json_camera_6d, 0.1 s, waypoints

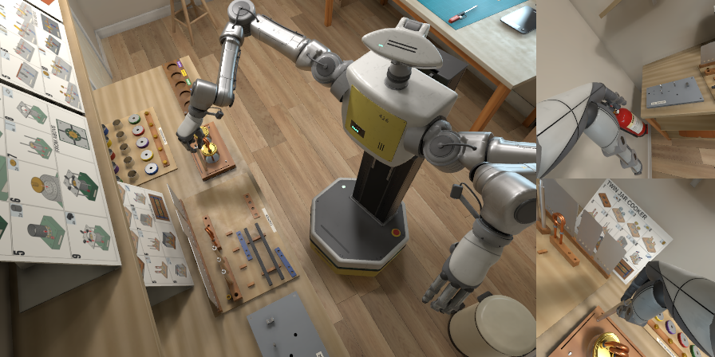R -271 -115 1301, 10 51 86, -76 59 -26, 0, tips 17 39 134, 17 63 136, 7 48 71, -11 45 62. L 377 214 743, 8 51 85, 58 -72 38, 104, tips 9 10 133, 25 -112 135, 6 -113 136, -11 -113 131. Base. Camera 2061, -8 -51 -85
{"right": {"position": [-0.271, -0.115, 1.301], "rotation": [0.640, 0.626, -0.446, -0.762, 0.592, -0.263], "gripper": 0.000, "thumb": [0.017, 0.039, 0.134], "index": [0.017, 0.063, 0.136], "middle": [0.007, 0.048, 0.071], "ring": [-0.011, 0.045, 0.062]}, "left": {"position": [0.377, 0.214, 0.743], "rotation": [-0.813, -0.460, 0.357, 0.577, -0.724, 0.378], "gripper": 0.104, "thumb": [0.009, 0.010, 0.133], "index": [0.025, -0.112, 0.135], "middle": [0.006, -0.113, 0.136], "ring": [-0.011, -0.113, 0.131]}, "base": [0.000, 0.000, 0.000]}

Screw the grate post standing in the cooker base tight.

{"right": {"position": [-0.271, -0.117, 1.301], "rotation": [0.207, 0.828, -0.522, -0.974, 0.223, -0.032], "gripper": 0.000, "thumb": [0.017, 0.049, 0.130], "index": [0.020, 0.048, 0.131], "middle": [0.007, 0.049, 0.068], "ring": [-0.011, 0.046, 0.060]}, "left": {"position": [0.378, 0.213, 0.743], "rotation": [-0.813, -0.463, 0.353, 0.577, -0.724, 0.379], "gripper": 0.104, "thumb": [0.009, 0.010, 0.134], "index": [0.025, -0.112, 0.135], "middle": [0.007, -0.112, 0.135], "ring": [-0.011, -0.113, 0.131]}, "base": [0.000, 0.000, 0.000]}
